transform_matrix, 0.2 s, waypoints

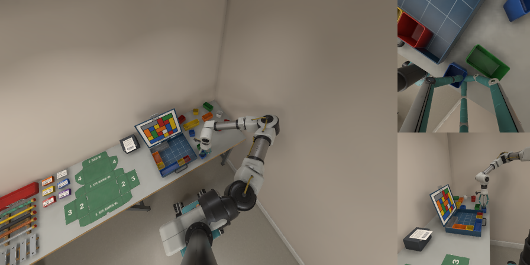R 404 -264 889, 0 0 -100, 20 -98 0, 0, tips 0 -8 199, 4 3 199, -5 3 199. Base. Head -25 60. Camera 37 -38 1978, 45 -21 -87, -43 -90 0
matrix: 0.980 0.199 -0.001 0.404 0.199 -0.980 -0.003 -0.264 -0.001 0.003 -1.000 0.889; gripper: 0.000; thumb: 0.000 -0.008 0.199; index: 0.004 0.003 0.199; middle: -0.005 0.003 0.199
base: 0.000 0.000 0.000
head: -0.441 1.053

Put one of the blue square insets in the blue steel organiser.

matrix: 0.982 0.191 0.000 0.404 0.191 -0.982 -0.003 -0.264 0.000 0.003 -1.000 0.913; gripper: 0.015; thumb: 0.000 0.008 0.192; index: -0.015 -0.009 0.189; middle: 0.014 -0.008 0.189
head: -0.436 1.051
